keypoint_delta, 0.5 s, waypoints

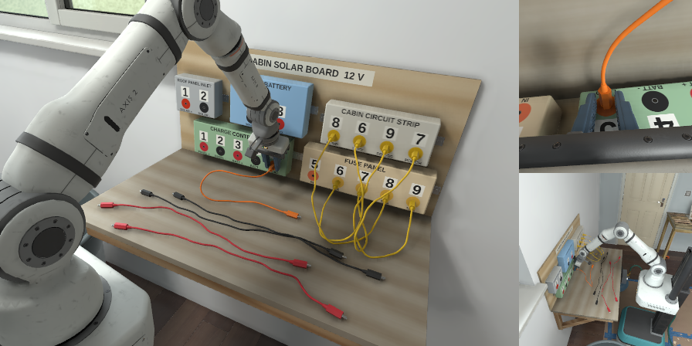R 68 480 936, 19 91 38, -89 0 45, 24. Camera 547, 3 48 88, 100 -6 0

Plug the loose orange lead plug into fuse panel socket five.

R451456465536495453567495487
